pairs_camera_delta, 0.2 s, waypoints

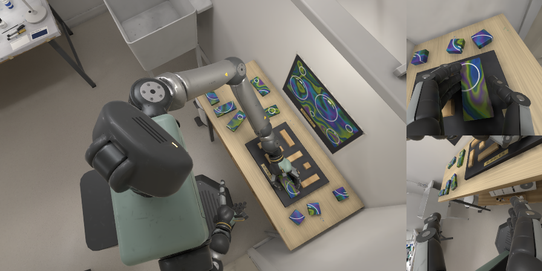R 123 259 1087, 28 -60 75, 56 74 38, 126, tips 0 -75 145, 23 74 147, 0 74 147, -23 74 147. L 387 226 1139, 44 83 34, -89 36 28, 49, tips 0 35 145, 23 -32 146, 0 -32 147, -23 -35 147. Base. Camera 1221, -9 -33 -94

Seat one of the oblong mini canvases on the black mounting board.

R: position x=+0 y=+0 z=+0 rotation rx=-0.1 ry=+0.0 rz=+0.0 | L: position x=+0 y=+0 z=-1 grip=+3 thumb thumb_x=+0 thumb_y=+2 thumb_z=+0 index index_x=+0 index_y=-1 index_z=+0 middle middle_x=+0 middle_y=-2 middle_z=+0 ring ring_x=+0 ring_y=+1 ring_z=+0 | base forward=+0 left=+0 turn_left=+0.0
